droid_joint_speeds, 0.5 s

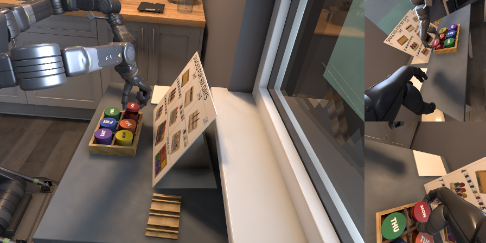R joints 114 12 -109 82 95 -56 29, 546 37 84, -18 -16 -97, 73 64 -24, 52, tips 15 13 125, 23 80 126, 6 79 125, -10 42 60, -22 41 54. L joints 110 77 -93 107 107 -61 -22, 480 312 143, 0 0 -100, -64 77 -1, 64, tips 15 -7 124, 24 -86 125, 6 -86 125, -10 -40 66, -21 -39 59. Torso joints 178. Base. Camera 631 -865 641, 9 82 -56, 100 -5 8

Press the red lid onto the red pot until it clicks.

[-0.04, -0.03, -0.01, -0.05, 0.02, -0.04, -0.04, 0.63, 0.001, 0.016, -0.003, 0.001, -0.012, -0.002, 0.000, -0.010, -0.001, -0.001, 0.002, -0.005, -0.001, 0.002, -0.005, 0.00, 0.00, 0.00, 0.00, 0.00, 0.00, 0.00, 0.33, 0.000, 0.000, 0.000, 0.000, 0.000, 0.000, 0.000, 0.000, 0.000, 0.000, 0.000, 0.000, 0.000, 0.000, 0.000, 0.000, 0.000, 0.000, 0.000]
